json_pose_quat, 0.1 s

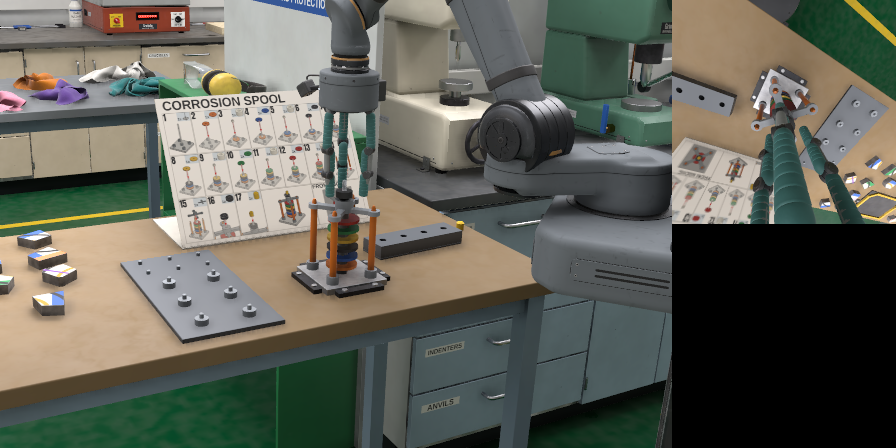R 518 -67 973, 0 1 -100, -51 86 1, 51. Camera -2 1298 1401, 35 -88 -32, -93 -37 3
{"arm": {"position": [0.518, -0.067, 0.973], "rotation": [0.001, -0.264, 0.964, 0.003], "gripper": 0.051}}

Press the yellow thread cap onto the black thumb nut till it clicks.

{"arm": {"position": [0.515, -0.077, 1.007], "rotation": [0.000, -0.302, 0.953, 0.003]}}
